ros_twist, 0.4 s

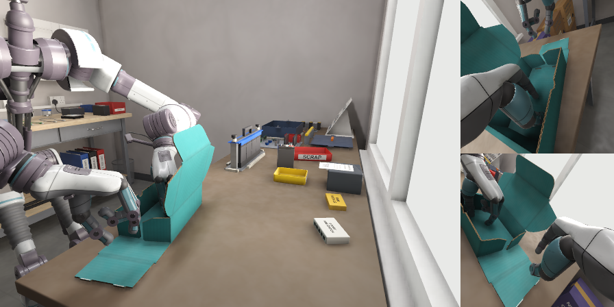R 757 -133 88, 14 22 -96, 59 77 26, 14, tips 22 34 152, 23 82 154, 8 54 92. L 643 84 23, 0 0 -100, -84 54 0, 22, tips 21 -28 153, 22 -88 155, 8 -54 93. Base. Camera 1187 -389 364, -53 81 -26, 83 55 0

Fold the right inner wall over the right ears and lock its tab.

right_twist: {linear: {x: 0.035, y: -0.083, z: -0.044}, angular: {x: -0.01, y: -0.05, z: 0.05}}
right_gripper: {position: 0.016}
right_thumb: {thumb_x: 0.001, thumb_y: 0.004, thumb_z: 0.001}
right_index: {index_x: 0.001, index_y: -0.001, index_z: -0.001}
right_middle: {middle_x: 0.001, middle_y: 0.000, middle_z: 0.000}
left_twist: {linear: {x: 0.000, y: 0.000, z: 0.000}, angular: {x: 0.00, y: 0.00, z: 0.00}}
left_gripper: {position: 0.032}
left_thumb: {thumb_x: 0.000, thumb_y: 0.003, thumb_z: 0.000}
left_index: {index_x: 0.000, index_y: -0.003, index_z: 0.000}
left_middle: {middle_x: 0.000, middle_y: 0.000, middle_z: 0.000}
cmd_vel: {linear: {x: 0.000, y: 0.000}, angular: {z: 0.000}}
